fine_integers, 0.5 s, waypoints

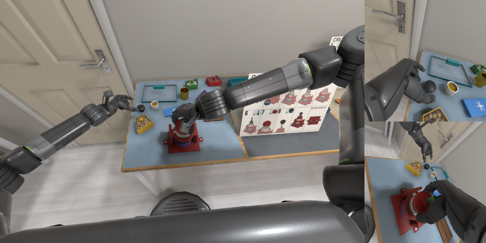R 382 -38 132, -1 -1 -100, 75 66 -1, 63, tips 15 8 124, 24 86 125, 7 87 125, -10 40 63, -21 40 57. L 593 211 69, 31 -70 -64, -91 -41 0, 52, tips 15 -1 124, 15 -92 126, 6 -44 74, -10 -40 66, -22 -39 60. Base. Head -5 53. Camera 67 -5 599, 59 -5 -81, -9 -100 0
38245,-3827,13163,-12972,-28589,121,6325,1460,805,12449,2420,8593,12501,654,8666,12507,-962,4039,6319,-2081,3950,5707,59336,21110,6869,20921,-13574,9779,5173,1494,-124,12425,1486,-9243,12568,642,-4352,7395,-984,-4004,6581,-2151,-3891,5961,0,0,0,-869,9334

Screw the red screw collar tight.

38274,-3778,13073,-25562,-18286,161,4863,1644,2975,12254,2298,7300,12518,570,7377,12361,-955,4129,5739,-2113,4052,5294,59351,21144,6858,20923,-13576,9780,5169,1500,-132,12428,1496,-9176,12559,643,-4365,7360,-992,-4029,6536,-2128,-3887,5967,-5,-13,0,-865,9334
